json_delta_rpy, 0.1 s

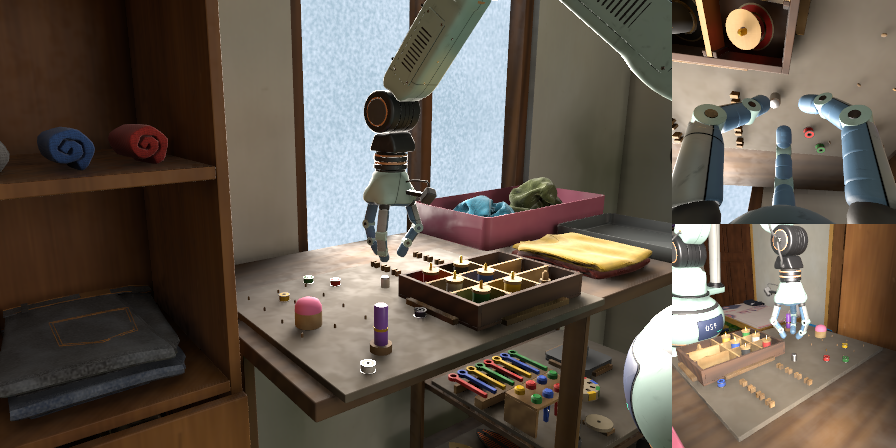R 489 -100 92, 2 0 -100, 68 73 2, 34, tips 0 -24 146, 22 13 147, -22 12 147. Base. Camera 1 731 366, 57 -79 -23, -81 -59 -2

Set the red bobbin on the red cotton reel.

{"arm": {"position": {"x": 25.2, "y": 6.2, "z": -6.0}, "rotation": {"roll": 0.2, "pitch": 0.3, "yaw": -8.1}}}
